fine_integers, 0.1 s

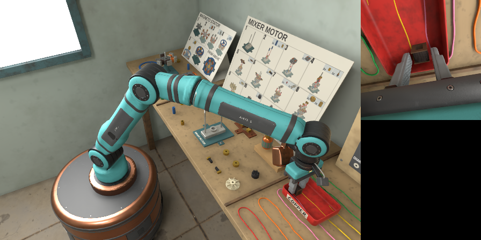R 871 -379 33, 0 1 -100, -89 -45 0, 35. Camera 545 -952 802, -7 78 -63, 100 3 -7
87133,-37924,3265,-26720,16438,48,3512

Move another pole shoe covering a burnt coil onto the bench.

86831,-37321,8677,-26719,16436,22,3512
